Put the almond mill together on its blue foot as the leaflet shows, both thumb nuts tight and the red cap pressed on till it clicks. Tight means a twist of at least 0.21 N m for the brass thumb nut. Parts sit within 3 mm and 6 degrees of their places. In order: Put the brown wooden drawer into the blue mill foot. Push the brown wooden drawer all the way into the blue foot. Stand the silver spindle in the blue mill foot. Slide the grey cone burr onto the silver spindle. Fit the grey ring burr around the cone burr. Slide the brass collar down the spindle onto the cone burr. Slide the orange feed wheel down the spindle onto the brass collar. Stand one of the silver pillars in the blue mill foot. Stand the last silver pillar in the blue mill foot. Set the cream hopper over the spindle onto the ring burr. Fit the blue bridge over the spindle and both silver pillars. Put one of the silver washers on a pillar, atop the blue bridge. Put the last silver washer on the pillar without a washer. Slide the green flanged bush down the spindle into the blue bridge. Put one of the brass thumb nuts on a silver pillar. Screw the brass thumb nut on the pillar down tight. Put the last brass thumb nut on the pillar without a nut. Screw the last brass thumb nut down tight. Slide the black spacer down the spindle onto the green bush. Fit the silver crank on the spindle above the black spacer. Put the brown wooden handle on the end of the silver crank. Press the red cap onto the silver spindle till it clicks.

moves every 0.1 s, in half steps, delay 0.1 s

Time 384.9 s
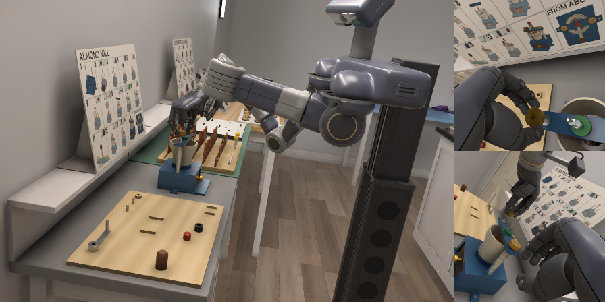C517 R495586628473585455461447425020t515530624i521564625m504564625r488565622l472567609e570604647 L478588574500600500588500547020t514473624i524438626m506439625r490457556l478458551e506537509

hold
hold
hold
L502498496m500506498
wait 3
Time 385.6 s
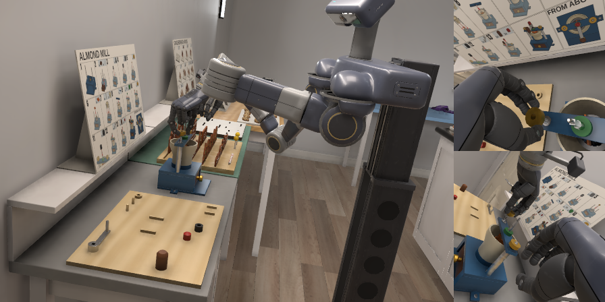C517 R495586628473585455461447425020t515530624i521564625m504564625r488565622l472567609e570604647 L478588574500600500588500547020t514473624i524438626m506439625r490457556l478458551e506537508

L502502498502500504500
L504504496504500506500
L504504496
L502504498
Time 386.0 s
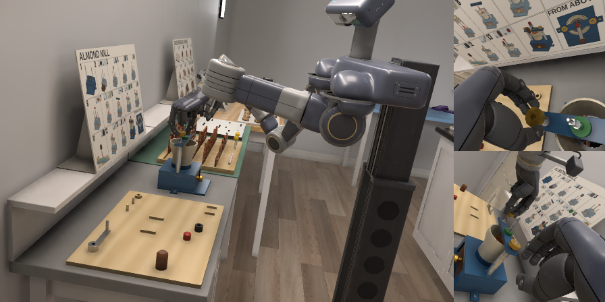C517 R495586628473585455461447425020t515530624i521564625m504564625r488565622l472567609e570604647 L478589574498600502588501547020t514473624i524438626m506439625r490457556l478458551e506537507

L502504498
L502504498
L502506498
L502506496
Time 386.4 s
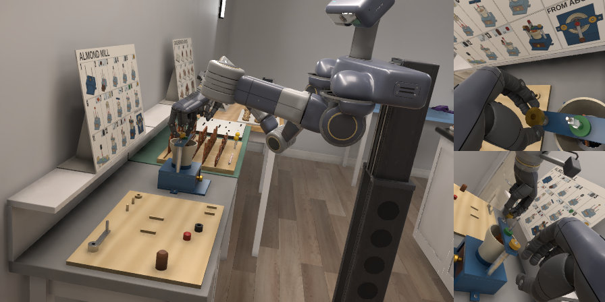C517 R495586628473585455461447425020t515530624i521564625m504564625r488565622l472567609e570604647 L478590574498600502588501547020t514473624i524438626m506439625r490457556l478458551e506538507

hold
hold
hold
L502504498
